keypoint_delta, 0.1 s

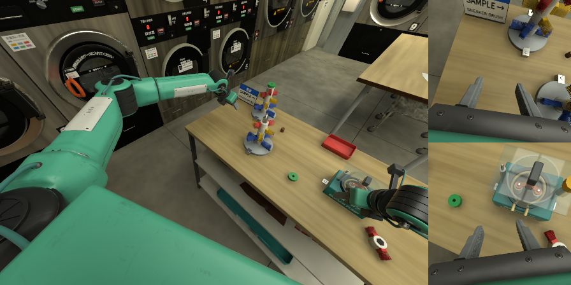R 445 525 217, 13 88 46, 96 1 -29, 58. L 92 508 714, 39 83 39, 72 0 -70, 58. Base. Camera 651, 0 75 66, 100 0 0

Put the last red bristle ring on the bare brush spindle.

R545516453488502493492502507 L500500500 B500500500
